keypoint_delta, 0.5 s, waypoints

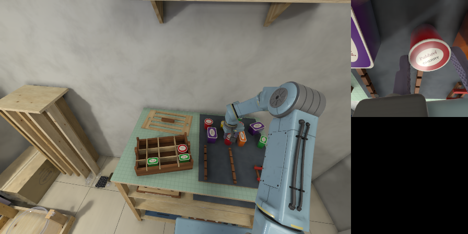R 290 667 557, 0 100 0, 99 0 12, 52. Camera 739, 0 68 73, 100 0 0

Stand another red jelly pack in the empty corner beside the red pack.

R484442499504500501495500500
